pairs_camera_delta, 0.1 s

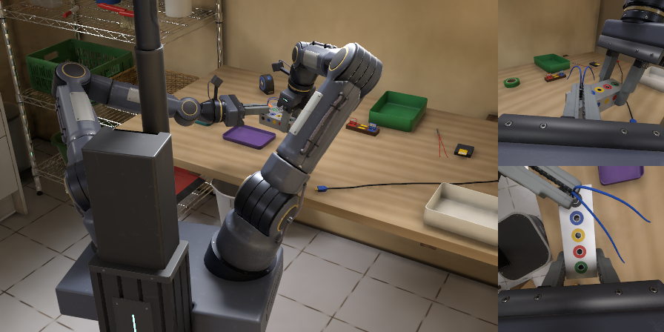R 111 -117 1726, -19 75 63, 62 -40 67, 40. L 43 -163 1748, 95 -7 29, 29 50 -82, 5. Base. Camera 1706, -1 -86 -50

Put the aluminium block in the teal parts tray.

R: position x=+0 y=-1 z=-1 rotation rx=+0.2 ry=-0.1 rz=+0.2 grip=-39 | L: position x=+0 y=+2 z=+2 rotation rx=+0.1 ry=-0.1 rz=+0.1 grip=-5 | base forward=+0 left=+0 turn_left=+0.0
